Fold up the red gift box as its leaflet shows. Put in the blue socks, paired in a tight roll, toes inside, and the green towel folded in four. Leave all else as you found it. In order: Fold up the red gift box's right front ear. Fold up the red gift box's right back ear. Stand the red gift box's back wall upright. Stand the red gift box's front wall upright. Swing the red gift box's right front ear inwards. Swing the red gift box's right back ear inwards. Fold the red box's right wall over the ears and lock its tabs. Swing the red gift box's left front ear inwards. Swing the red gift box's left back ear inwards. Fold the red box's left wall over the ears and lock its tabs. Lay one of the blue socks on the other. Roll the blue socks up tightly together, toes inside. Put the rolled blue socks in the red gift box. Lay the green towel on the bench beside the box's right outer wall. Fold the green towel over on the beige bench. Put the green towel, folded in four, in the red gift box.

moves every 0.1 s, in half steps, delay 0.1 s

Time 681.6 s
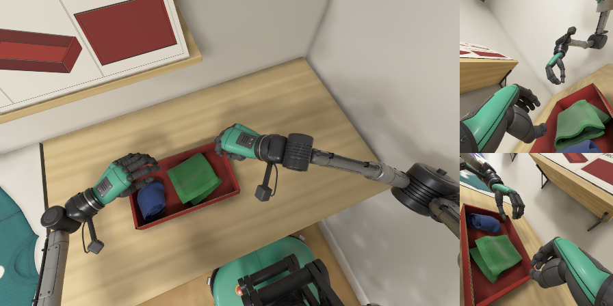C567 R495635305473595514415469544004t514537624i521556625m504556625r488557622l473559609e609622278 L444640293558564550451576458037t515479624i521427625m504427625r487427622l473425610e431610186

R469502484498510493500t500486500i500515500m500514500r500508499l499513500 L487490497e503506500
R462502480497514492500t500485500i500514500m500514500r500512500l500511500 L486488495e504508498
R459504480495516490500r500511500l500511500 L487490494e503506500
R459504480494518492500i500504500r500508500 L486488495e500502500
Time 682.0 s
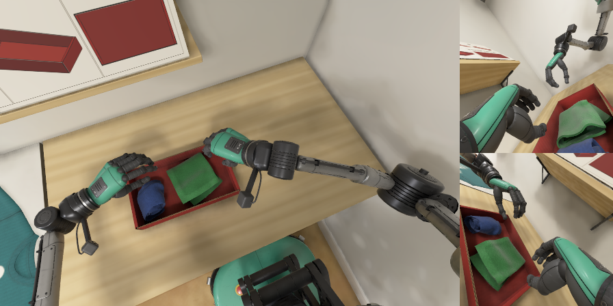C567 R488636302478597514418474551034t515522624i521572625m504572625r488569622l472572609e601623278 L441638292558564550451576458037t515479624i521427625m504427625r487427622l473425610e431611186

R460508479492518491500 L486488495e502502501
R462512477492520491500 L487490497e502504501
R460512479492520491500 L487488497e502502501
R462518477492522491500 L490492496e503504503
